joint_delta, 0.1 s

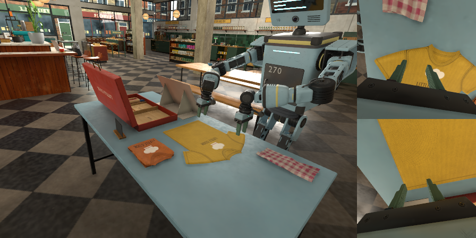R joints 73 26 -79 70 61 -85 -56, 537 -214 95, 3 -14 -99, 98 18 1, 52. L joints 80 20 -93 77 -106 78 -21, 490 98 100, -1 1 -100, 99 17 -1, 51. Torso joints 511. Base. Camera 1279 724 588, -46 -78 -41, -87 49 4

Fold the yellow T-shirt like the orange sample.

R486499501442497538452498 L476485492461486473491500 B500500500
